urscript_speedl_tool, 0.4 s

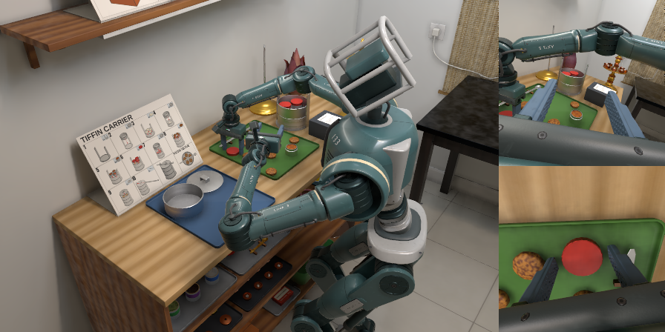R -95 1029 1604, 1 100 0, -87 0 49, 70. L 52 801 1381, 28 -1 96, 96 -1 -28, 68. Base. Camera 1050, -1 57 82, 100 3 0

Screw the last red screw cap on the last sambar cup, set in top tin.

speedl(in_tool([0.000, 0.000, 0.003, -0.01, 0.00, -0.02]), a=5) # right
rq_move(208) # right
speedl(in_tool([0.000, 0.000, 0.000, 0.00, 0.00, 0.00]), a=5) # left
rq_move(98) # left
set_base([0.000, 0.000, 0.000])
